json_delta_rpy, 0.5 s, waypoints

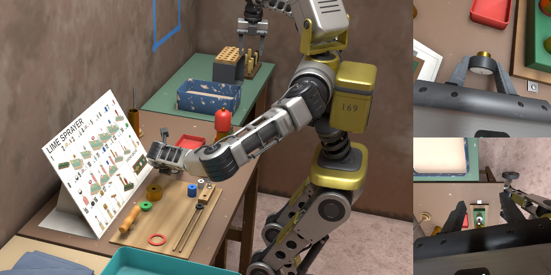R 334 -335 292, 0 0 -100, -97 -23 0, 64. L 463 130 26, 4 -76 -65, -100 -5 0, 47. Base. Camera -106 1689 1021, 25 -85 -47, -95 -30 4

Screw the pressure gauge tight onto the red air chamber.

{"right": {"position": {"x": 0.0, "y": -0.1, "z": 0.0}}, "left": {"position": {"x": -0.3, "y": -1.4, "z": 10.0}, "rotation": {"roll": 19.7, "pitch": 1.1, "yaw": 0.2}, "grip": 0.32}}
